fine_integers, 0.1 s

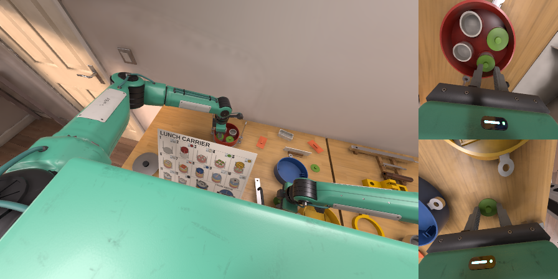R 314 -280 20, 0 0 -100, -99 13 0, 38. L 588 70 78, 0 0 -100, -99 -13 0, 25. Base. Camera 124 15 738, 52 13 -84, 25 -97 0
31424,-28035,2038,20678,-23626,-78,3778,58846,6966,7778,23645,-20666,-28,2478,0,0,0

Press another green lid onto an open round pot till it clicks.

31430,-28089,2027,20674,-23622,-101,0,55744,7710,10198,23649,-20656,-15,2478,-4,11,3
